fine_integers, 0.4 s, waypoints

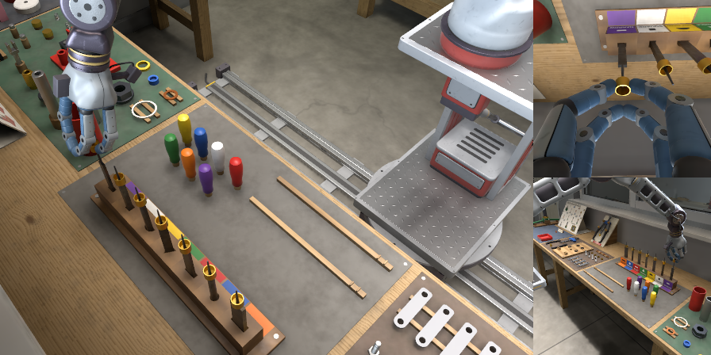R 928 -322 193, 35 0 -94, 0 100 0, 13, tips 18 -13 146, 18 16 146, -18 7 146, -18 -4 146. Camera 1086 286 786, -44 -45 -78, -72 69 0
92768,-32244,19347,52,27852,-20,1254,1841,-1298,14593,1842,1556,14580,-1842,660,14584,-1842,-389,14589

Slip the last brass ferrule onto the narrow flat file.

92761,-32235,16142,50,27858,-16,0,1841,-698,14342,1842,606,14280,-1842,-290,14134,-1842,561,14139
